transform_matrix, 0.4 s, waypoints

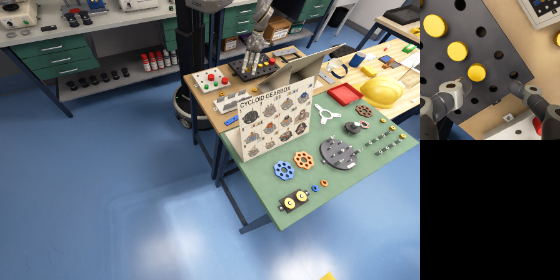R 484 -112 917, 0 0 -100, 38 -93 0, 51, tips 0 -38 176, 30 125 157, 0 36 178, -30 124 157. Base. Camera 852 -1098 1588, -29 45 -84, 81 59 4
matrix: 0.926 0.378 -0.003 0.484 0.378 -0.926 0.001 -0.112 -0.002 -0.002 -1.000 0.917; gripper: 0.051; thumb: 0.000 -0.038 0.176; index: 0.030 0.125 0.157; middle: 0.000 0.036 0.178; ring: -0.030 0.124 0.157
base: 0.000 0.000 0.000

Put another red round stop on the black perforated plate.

matrix: 0.971 0.239 -0.005 0.421 0.239 -0.971 -0.002 -0.267 -0.005 0.001 -1.000 0.910; gripper: 0.052; middle: 0.000 0.035 0.178; ring: -0.030 0.124 0.158
